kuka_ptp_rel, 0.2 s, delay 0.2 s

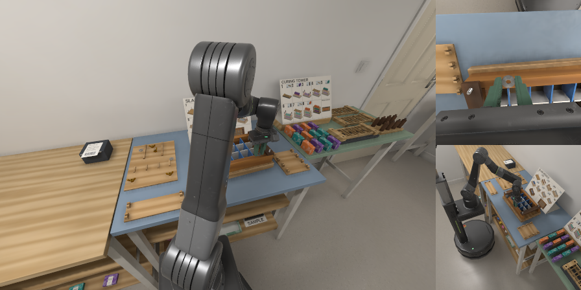R joints 38 31 82 0 67 138, 407 -355 998, 0 0 -100, -6 100 0, 22. Torso joints 437. Base. Camera -86 -24 1490, 76 -20 -62, -26 -97 0

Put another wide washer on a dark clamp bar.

PTP_REL {A1 1.28, A2 3.14, A3 -4.95, A4 0.00, A5 1.82, A6 -1.28}
GRIP(20.0)
